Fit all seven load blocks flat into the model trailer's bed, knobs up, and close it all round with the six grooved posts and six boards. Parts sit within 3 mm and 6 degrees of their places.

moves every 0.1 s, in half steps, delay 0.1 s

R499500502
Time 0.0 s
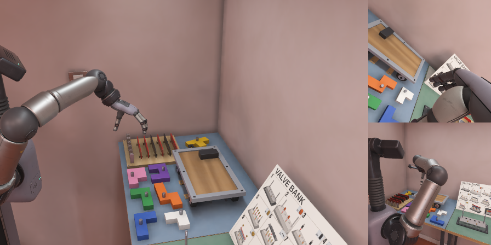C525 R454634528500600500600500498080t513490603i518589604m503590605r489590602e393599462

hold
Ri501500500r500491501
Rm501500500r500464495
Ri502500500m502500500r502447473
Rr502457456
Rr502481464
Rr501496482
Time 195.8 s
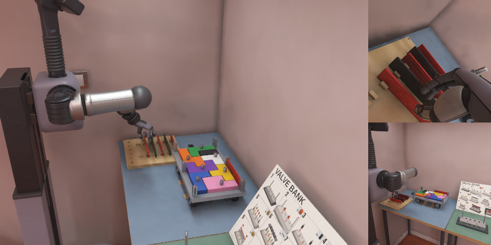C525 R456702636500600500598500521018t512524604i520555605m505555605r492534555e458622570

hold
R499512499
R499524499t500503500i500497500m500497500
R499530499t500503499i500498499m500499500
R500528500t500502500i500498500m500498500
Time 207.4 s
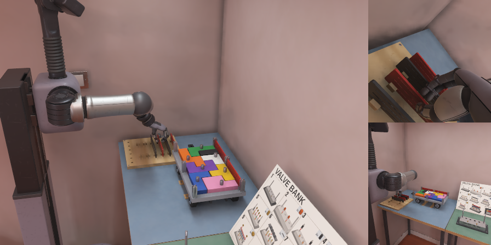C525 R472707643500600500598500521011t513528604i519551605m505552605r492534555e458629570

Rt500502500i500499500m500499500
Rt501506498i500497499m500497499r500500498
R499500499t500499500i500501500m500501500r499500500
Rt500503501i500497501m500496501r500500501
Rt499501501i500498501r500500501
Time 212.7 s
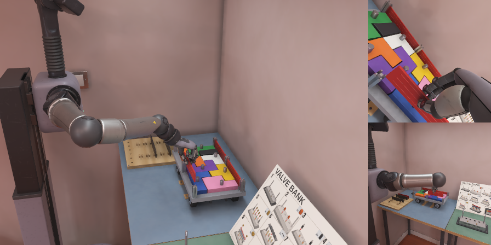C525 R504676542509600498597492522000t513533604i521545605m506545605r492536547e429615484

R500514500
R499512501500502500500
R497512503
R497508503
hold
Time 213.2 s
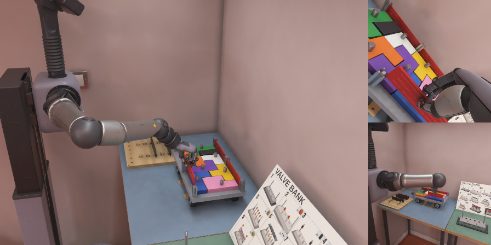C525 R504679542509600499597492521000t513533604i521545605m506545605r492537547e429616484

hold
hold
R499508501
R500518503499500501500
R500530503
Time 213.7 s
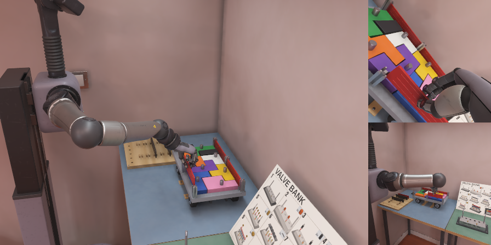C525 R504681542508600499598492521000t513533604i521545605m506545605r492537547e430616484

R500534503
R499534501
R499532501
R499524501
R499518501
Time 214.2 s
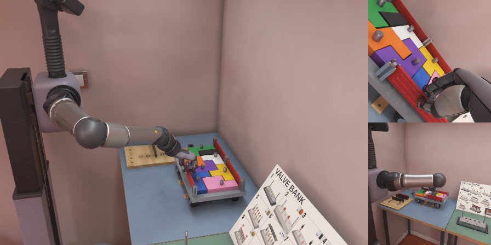C525 R504688542508600499598493521000t513533604i521545605m506545605r492537547e432617486

R499510501
R499508501
hold
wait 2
Rt501505498i499497499m500497498
R499498501t500499500i500499500m500499500
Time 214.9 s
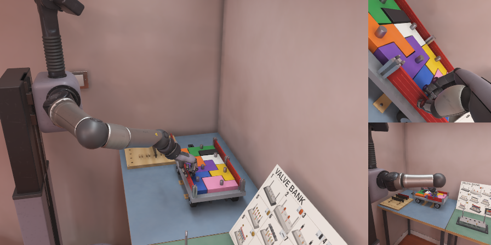C525 R504690542508600499598493521000t513533604i521545605m506545605r492537547e433617486

Rt500499500i500502500m500502500
R499496501t500498500i500503500m500503500
R499484501t500497500i500504500m500504500
R499468504t500492500i500508500m500508500r500499502
R496450516t500494500r500499504
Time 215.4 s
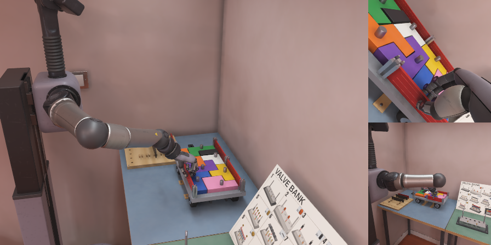C525 R504689542508600499598493521007t513530605i521549606m506549605r492537547e432617485

R494442533499500501500m500504500r500499504
R488448568r500499505
R484460603500498503500t500499500i499500500r500499504e554472547
R481476627r500499504e570472565
R480486637500500503500e578474581
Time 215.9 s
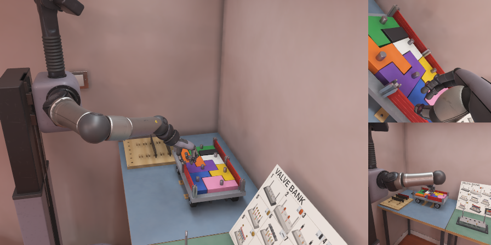C525 R503679554507600498598494521018t513524605i520555606m506555605r492534553e439612492

R478494638500500503500e579478592
R478500638
R478504638502500504500
R477508637
R477512637
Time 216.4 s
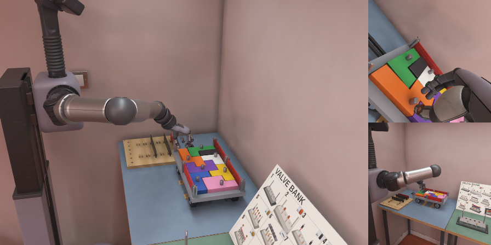C525 R498678584504600499598496521018t513524605i520555606m506555605r492534555e455608514

R476516638501500501500e544512620
R477520637e536522623
R477524637502498504500
R478530635
R478536632
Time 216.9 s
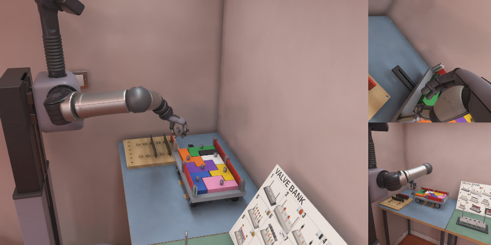C525 R493683616502600499598499521018t513524605i520555606m506555605r492534555e462611541

R477544628501500501500e496544622
R478554621501500501500e487556617
R481564603e483564601
R486570583501500501500
R491562551
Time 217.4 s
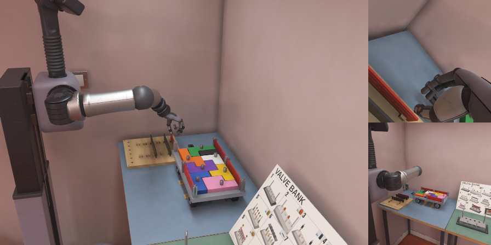C525 R489695640500600499598500521018t513524605i520555606m506555605r492534555e460623565

R495548526
R499526507
hold
hold
hold
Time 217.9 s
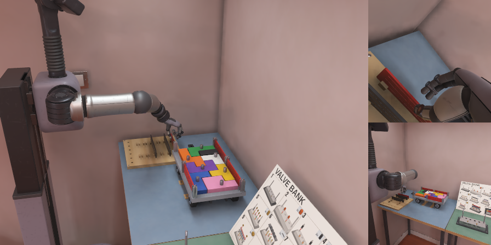C525 R489702644500600500598500521018t513524605i520555606m506555605r492534555e458627570

hold
hold
R499498499
hold
hold
R499500499
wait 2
R497510500
R497522500t500501500i500499500m500499500
R497530500t500505499i500497499m499497499
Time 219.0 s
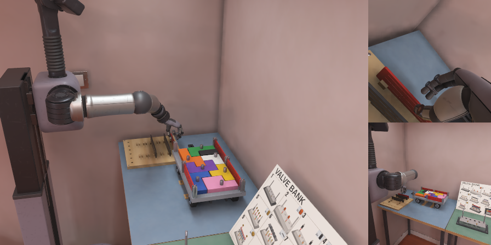C525 R489703643500600500598500521018t513524605i520554606m506554605r492534555e458628570

R499528499t500503500i500497500m500497500
R499520499t500504499i500498499m500498499
R500512500t500499500i500501500m500501500
Rt500499500i501500500m500500501
Ri500500501m500500501
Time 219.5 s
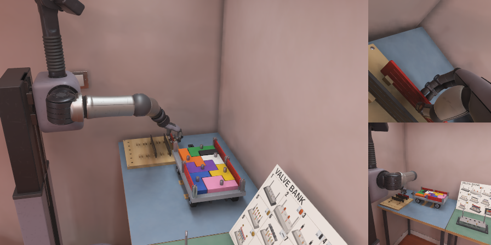C525 R489708643500600500598500521013t513527604i520552605m505553605r492534555e457630570

R497500500
Rt500503500i500497500m500495499
Ri500494500m500494500
Rt500504501i500494500m500494500
Rt500504501i500494500m500495500
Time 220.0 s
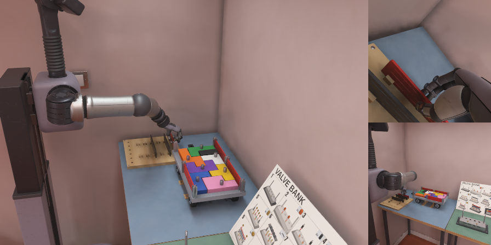C525 R489708643500600500598500521005t513529604i520547606m505547606r492534555e457630571

Rt500504500i500494499m500495499
Rt500504499i500496499m500498499
Rt500506498m500498499
Rt501511496i498496498m499496498r500500498
R499496501t501513495i498495498m499494497
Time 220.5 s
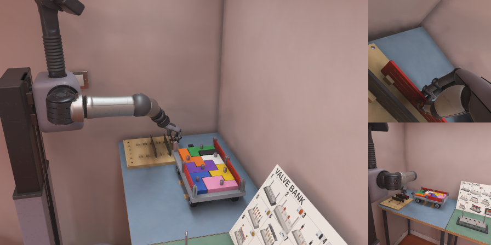C525 R489708643500600500598500521000t513532605i520544606m505545606r492534554e457630571

R497486500r500500498
R497470500i499494498r500500498
R498444496r500500498e509468484
R500420492i498493497r500500498e512452475
R501398479
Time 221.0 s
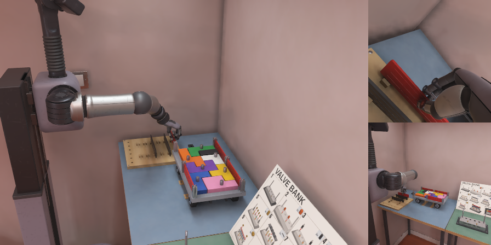C525 R489698643500600500598500521000t513532604i520544605m505544605r492534551e459626568

R503388465501500499500r500500498e516432447
R505392445500500497500e516432427
R507400428
R508416409500500497500i499494498r500501498
R509430396500500497500
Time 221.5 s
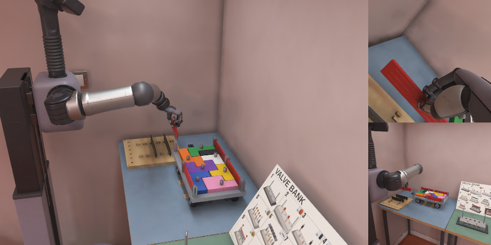C525 R491677629502600501598498521000t513532604i520544606m505544605r492535549e462611553

R510448386501500496500e496460384
R511460382e490476379
R511476379500500497500r500501499e483488378
R512486378500500497500e476496382
R512498378500500494500
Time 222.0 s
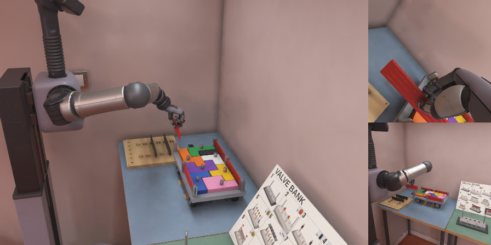C525 R494670603505600502598495522000t513532604i520544606m505544605r492536547e459605527

R511506379
R509516391500500497500
R508522409500500497500
R505524436
R503520462
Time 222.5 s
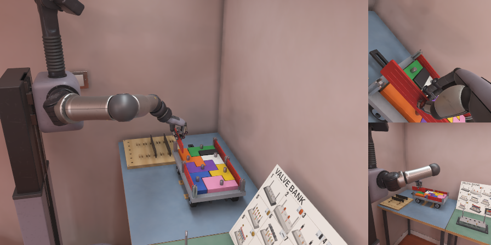C525 R496674583507600502597492522000t513532604i520544606m505544605r492536547e451608507

R501514484
hold
hold
R499498501
hold
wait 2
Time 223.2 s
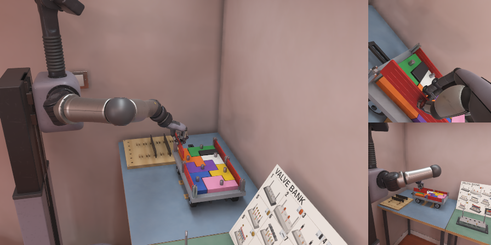C525 R496676581507600502597492522000t513532604i520544606m505544605r492536547e451609506

R497498503
R497498506
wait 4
R499500501
R500500500501498499500
R501502499
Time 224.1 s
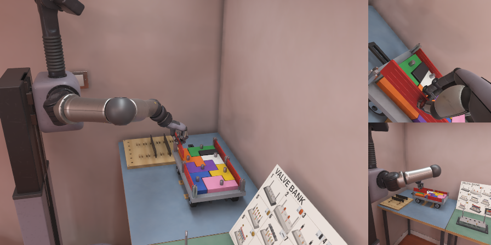C525 R496676581508600502597492522000t513532604i520544606m505544605r492536547e451609506

R500506500
R499510501
R499512501t501511496i498493497m500494497
R499512501
R499512501
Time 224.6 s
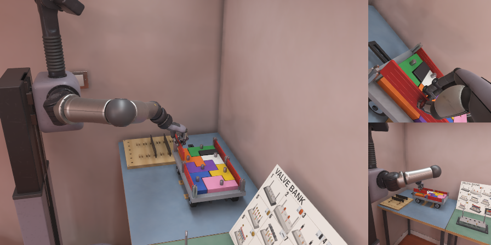C525 R496678581508600503597492522000t513532604i520544605m506544605r492536547e451610506

R499512501
hold
hold
hold
hold
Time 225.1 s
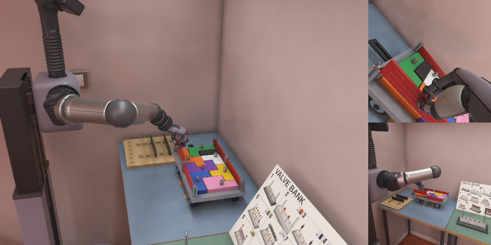C525 R496680581508600503597492522000t513532604i520544605m506544605r492536547e451610506

R499502501499502499500
R499504501497504500500
R500510503
R500516503
R499526501e506520505
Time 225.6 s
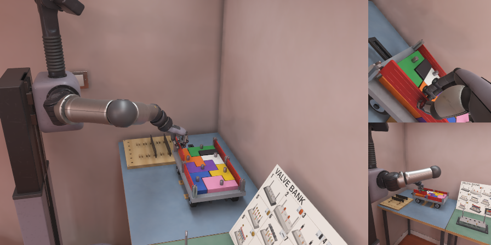C525 R496681581508600501598492521000t513532604i520544605m506544605r492536547e452611507

R499532501
R499536501
R499532501
R497526503
R497518503
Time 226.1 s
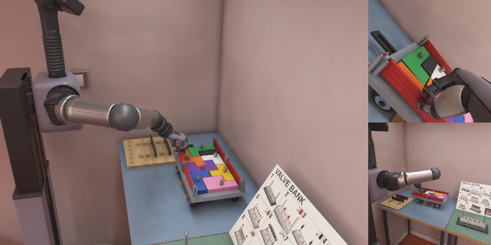C525 R496689581508600501598492521000t513532604i520544605m506544605r492536547e453615508

R499510501
R499506501
hold
hold
hold
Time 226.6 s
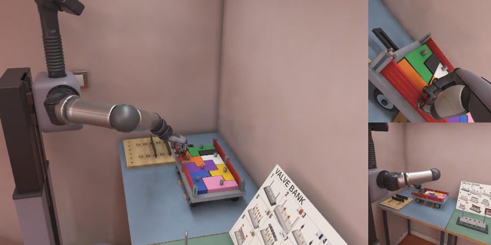C525 R496690581508600501598492521000t513532604i520544605m506544605r492536547e454616509

Rt501506498i499497499m499497498
Rt501500500i500499500m500499500
R499498501t500499500i500502500m500502500
R499496501t500497500i500503500m500503500
R499486501t500497500i500505500m500504500
